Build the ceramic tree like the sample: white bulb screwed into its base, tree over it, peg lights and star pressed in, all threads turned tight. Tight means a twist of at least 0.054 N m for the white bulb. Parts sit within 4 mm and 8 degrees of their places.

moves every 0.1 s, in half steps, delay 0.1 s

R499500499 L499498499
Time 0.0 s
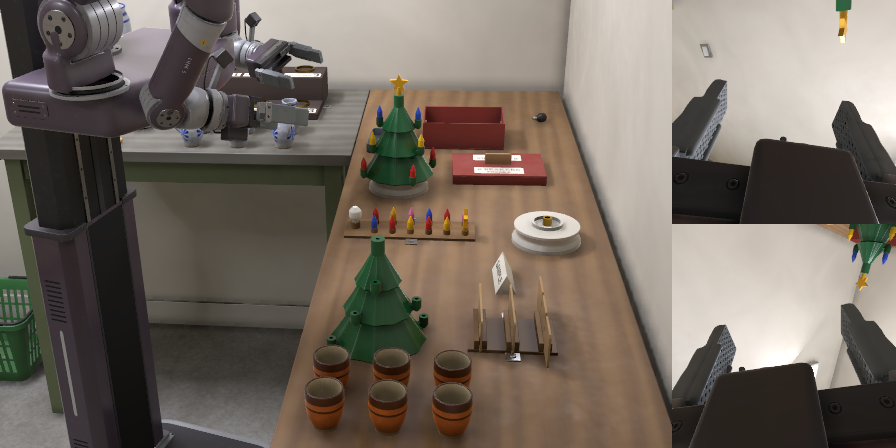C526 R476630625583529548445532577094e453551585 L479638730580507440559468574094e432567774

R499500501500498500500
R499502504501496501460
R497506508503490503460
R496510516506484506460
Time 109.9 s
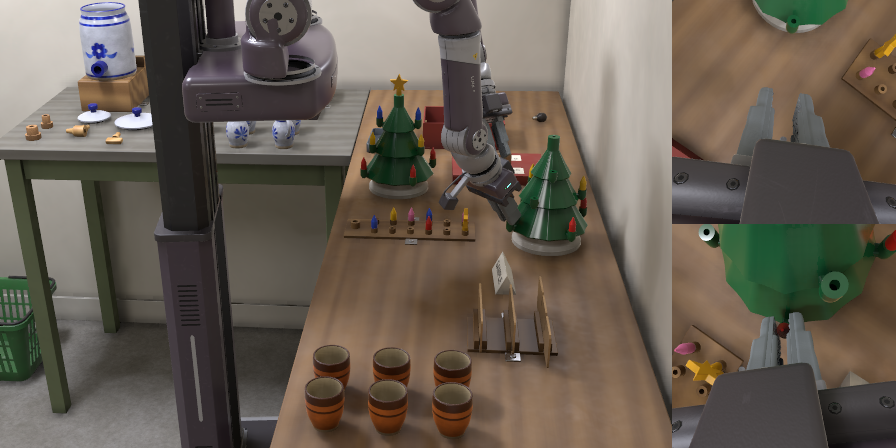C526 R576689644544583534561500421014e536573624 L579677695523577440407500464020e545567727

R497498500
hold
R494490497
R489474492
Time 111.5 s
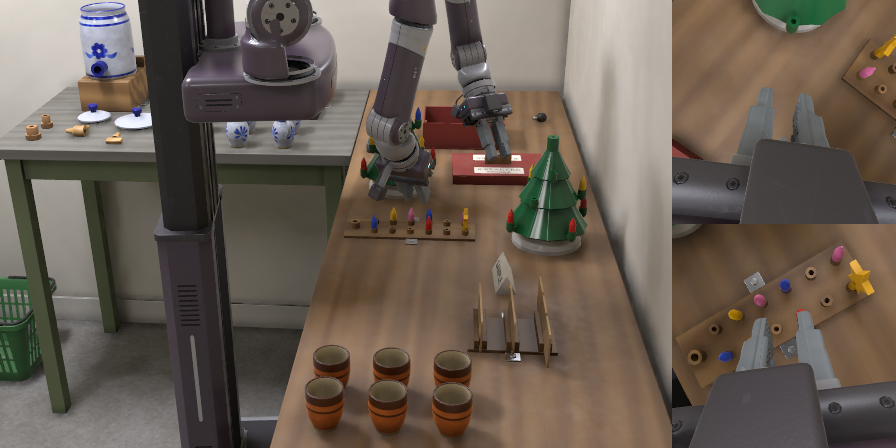C526 R530683659524581554591500459024e525567627 L579677695523577440407500464020e545567727

R444532537503472500500
R466530528503482500500
R485522518501490499500
hold
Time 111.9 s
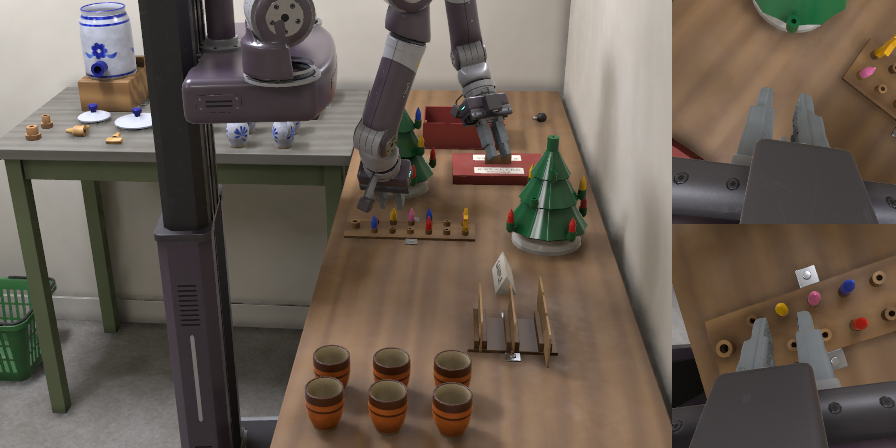C526 R521691666515580558597500475024e525577636 L579677695523577440407500464020e545567727

hold
hold
R501518513
R504538524
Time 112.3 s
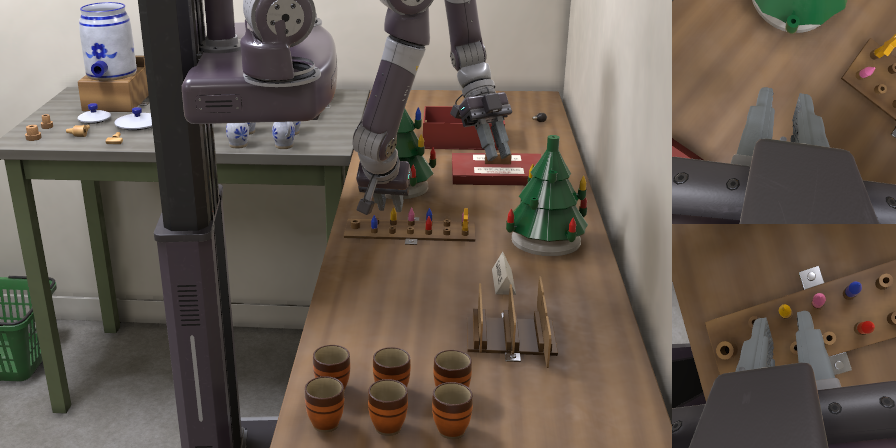C526 R521692667515580558597500476024e525578637 L579677695523577440407500464020e545567727

R506540525
R504528518
R500514508
R499504501
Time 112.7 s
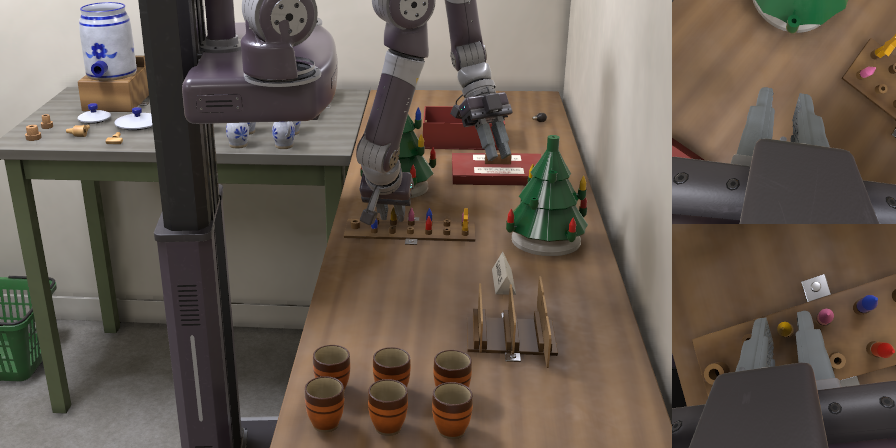C526 R522699672515580558597500476024e524585642 L579677695523577440407500464020e545567727

R499500499501500501500
R499498499501500501476
hold
hold
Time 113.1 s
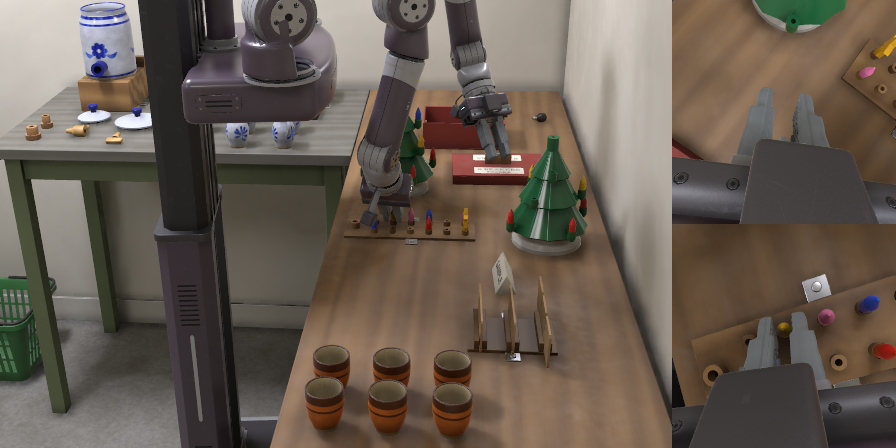C526 R522699672514580559597500476011e525585641 L579677695523577440407500464020e545567727

hold
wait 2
R499478499
R503456497500502500500
R521438487500508500500
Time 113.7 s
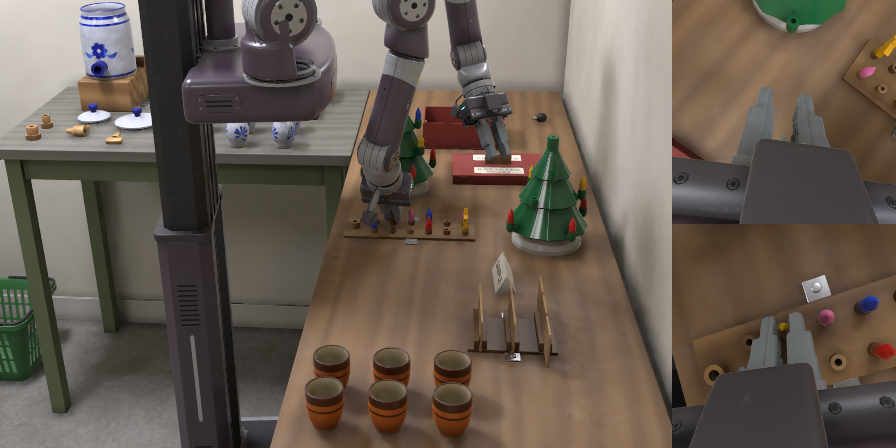C526 R522696671514580559597500476011e525580641 L579677695523577440407500464020e545567727

R542430477500512500500
R565430466500516500500
R579440460500520500500
R586450456500522500500
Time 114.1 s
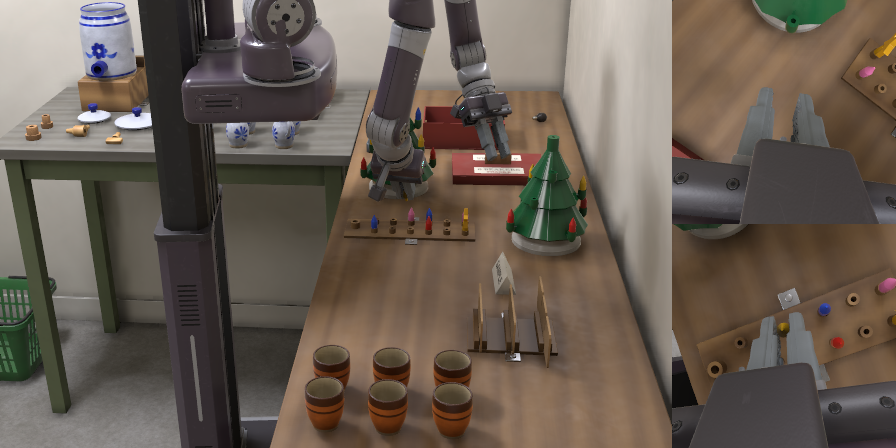C526 R532682666520580557594500466011e527566633 L579677695523577440407500464020e545568727

R589456453500522500500
R590460452499522499500
R592464453499522499500
R592470453500522497500
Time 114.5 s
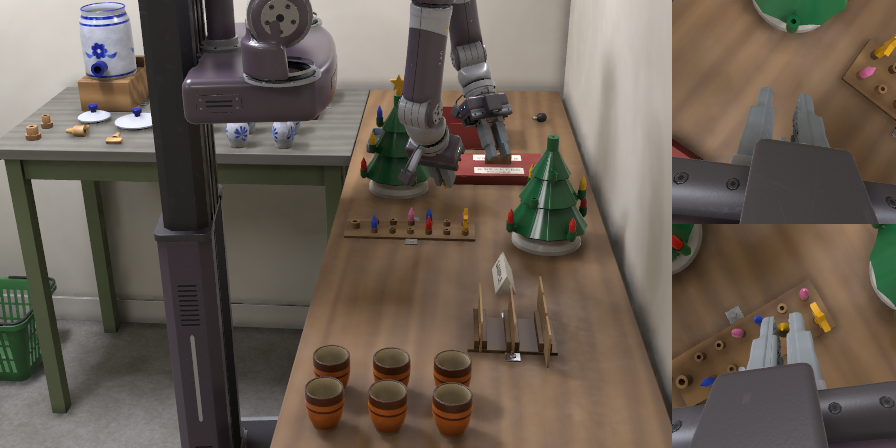C526 R551674657528580553588501452011e530557625 L579677695523577440407500464020e545567727

R593474452501522499500
R595476450500522500500
R593482452499522499500
R583490456499522499500
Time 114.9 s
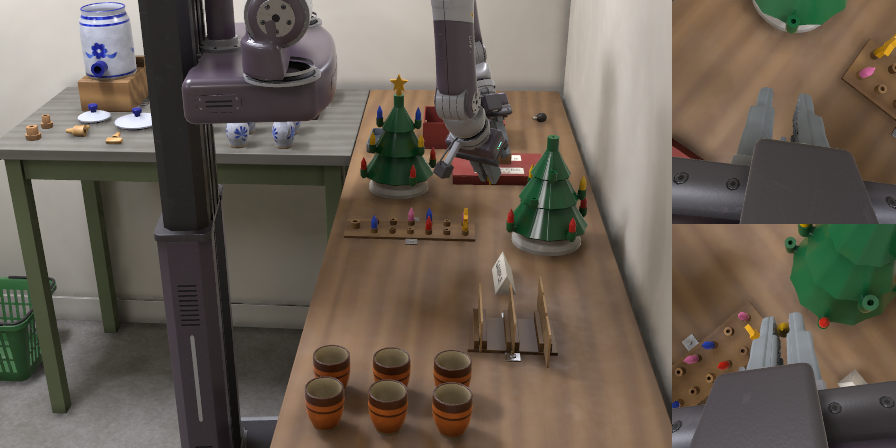C526 R572669647536580548579501439011e534555619 L579677695523577440407500464020e545567727

R571496463499520499500
R548506474499514499500
R525514486499508499500
R507512496
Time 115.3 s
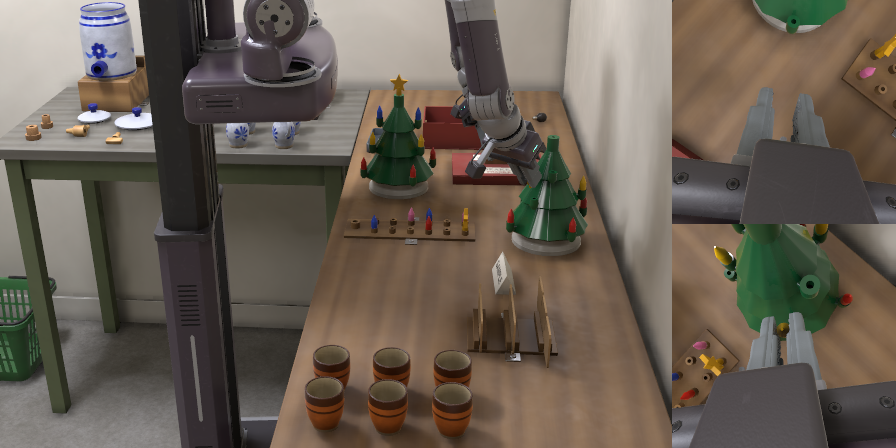C526 R585670640542580543572500430011e538558617 L579677695523577440407500464020e545567727

R500504500501502499500
hold
R497498500500500500500
hold
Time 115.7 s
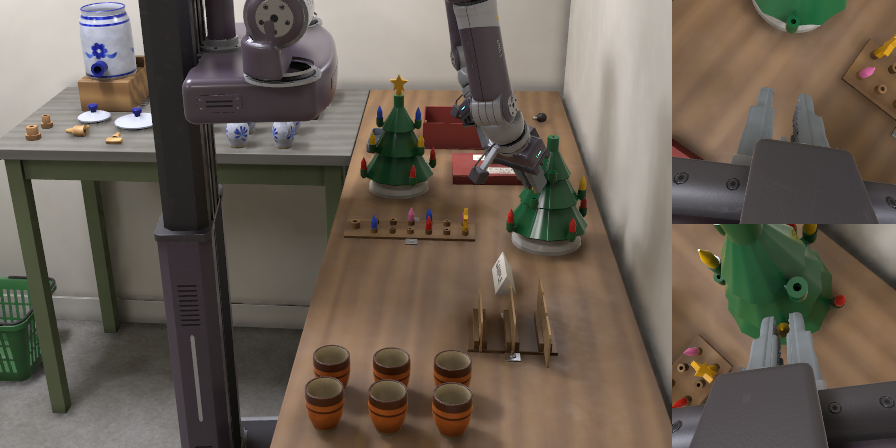C526 R586671640543579543570500429011e538559617 L579677695523577440407500464020e545567727

hold
R496508501
R497516503
R499516501
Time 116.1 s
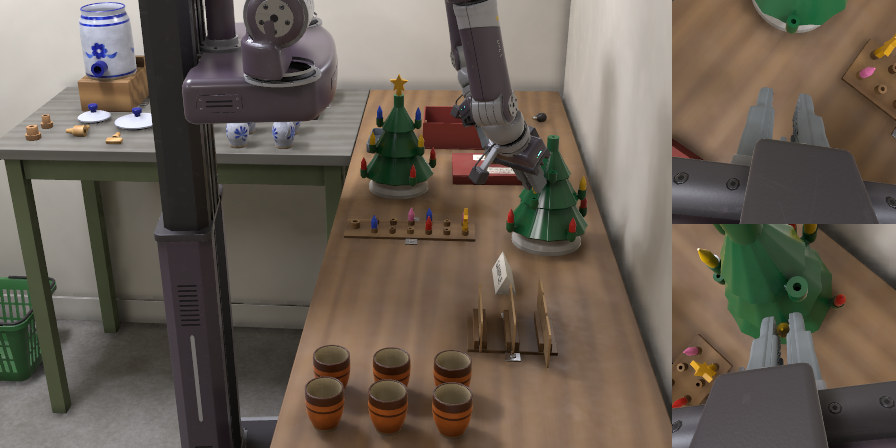C526 R586672640543580543571500429011e538561617 L579677695523577440407500464020e545567727

R497512500
hold
hold
hold
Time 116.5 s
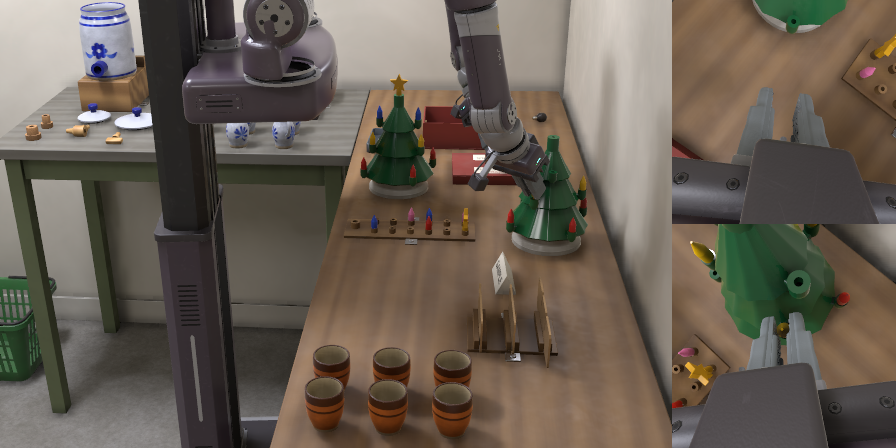C526 R586674640543579543571500429011e539562617 L579677695523577440407500464020e545567727

R497504500
R499508501
R499510501
R499512501
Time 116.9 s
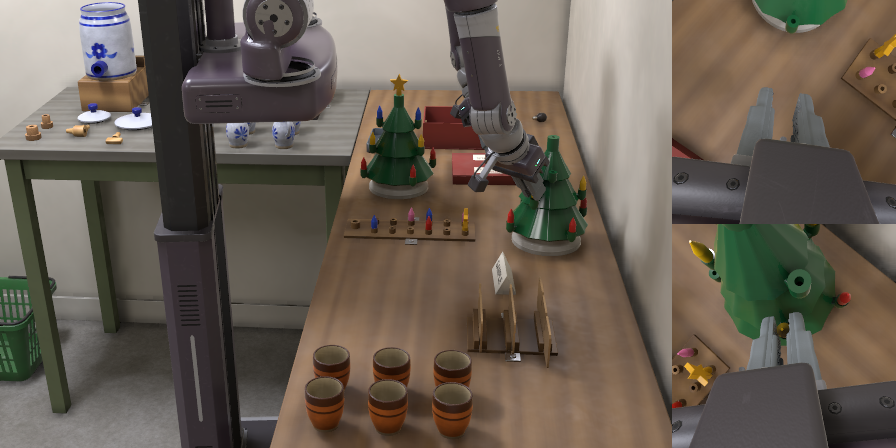C526 R586675640543579543571500429011e539563617 L579677695523577440407500464020e545567727

R499512501
R499510501
hold
R499508501
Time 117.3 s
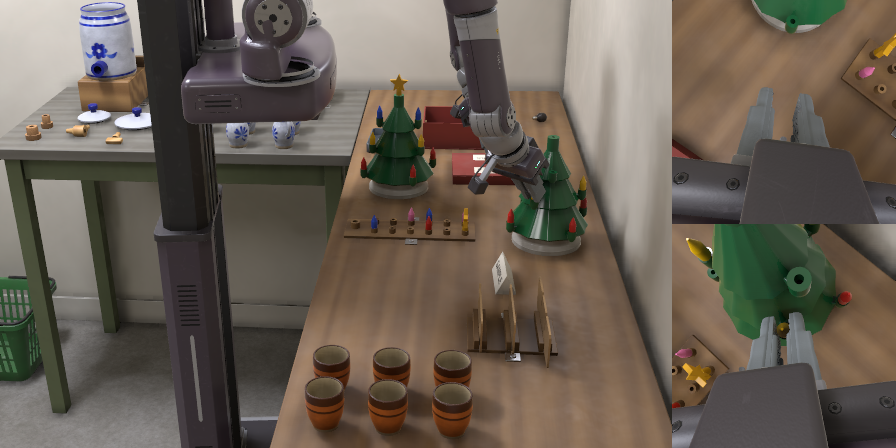C526 R586676640543579543571500429011e539564617 L579677695523577440407500464020e545568727

R497504500
R497498500
hold
hold
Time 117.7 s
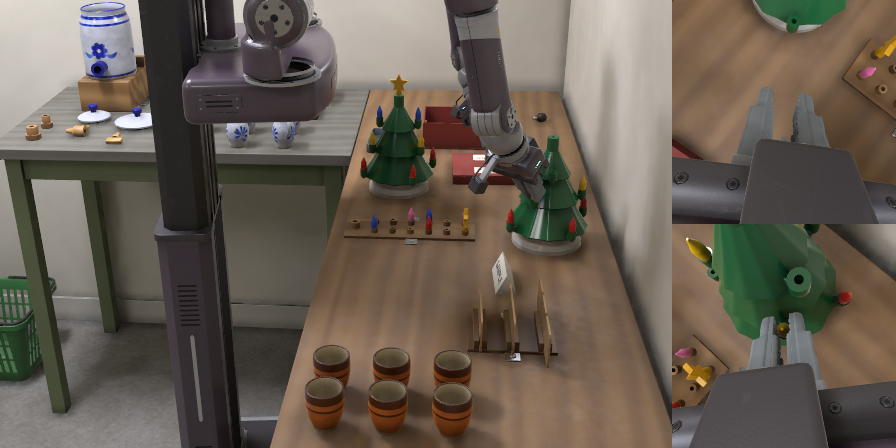C526 R586676640543580543571500429011e539563617 L579677695523577440407500464020e545568727

hold
R497496500500500500510
R497496500500500500509
hold
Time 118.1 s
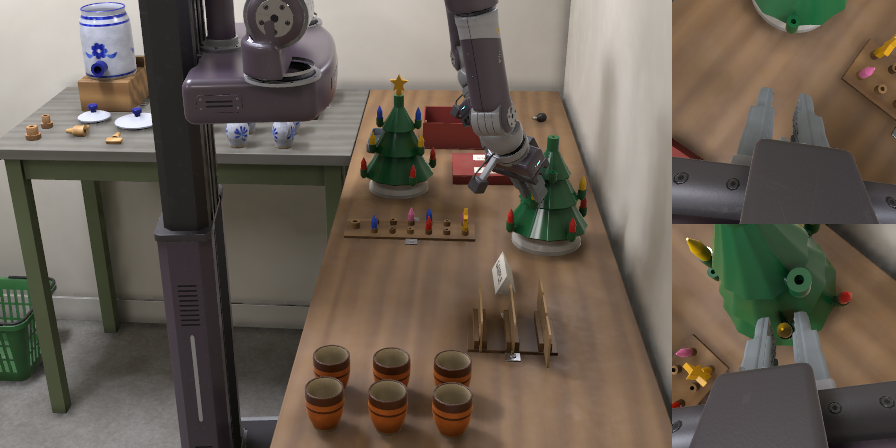C526 R586675640543580543571500429020e539563617 L579677695523577440407500464020e545567727

hold
R493490496
R486474489
R476460485500496500500
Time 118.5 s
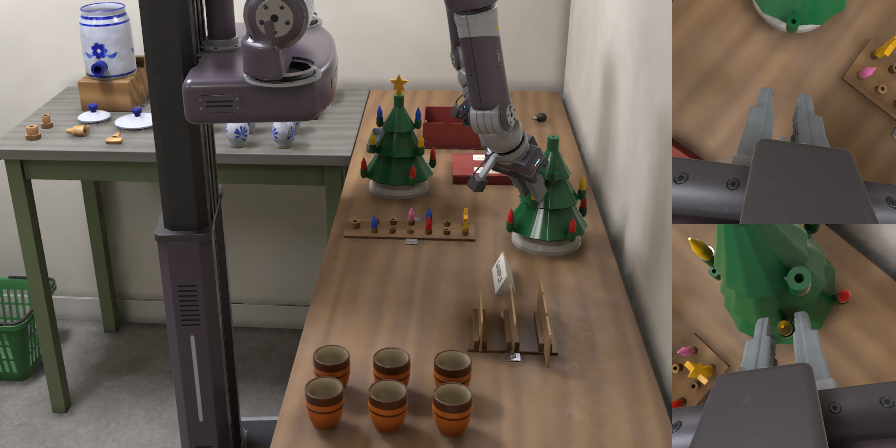C526 R585673639543580543571500429020e538561616 L579677695523577440407500464020e545567727

R462456487500492500500
R443468500500486500504
R422490522500480500500
R412512537500474500500
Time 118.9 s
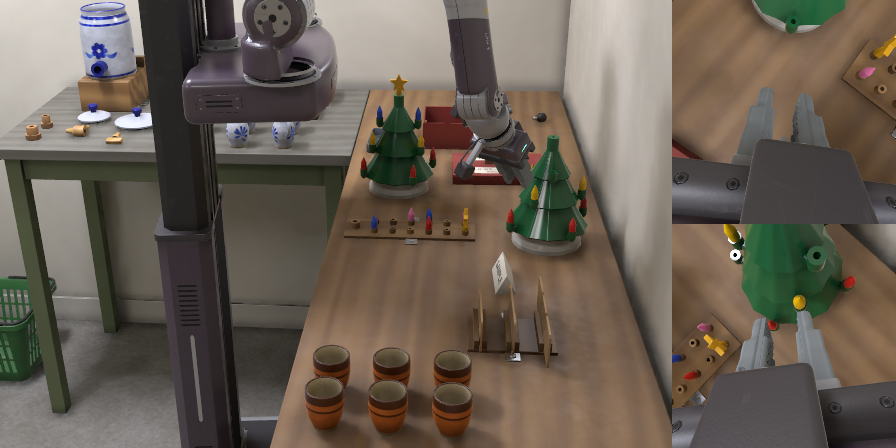C526 R574667639539580546577500436024e533554614 L579677695523577440407500464020e545567727

R410528548499472501500
R414540553499472501500
R415546554501474501500
R418550554501474501500
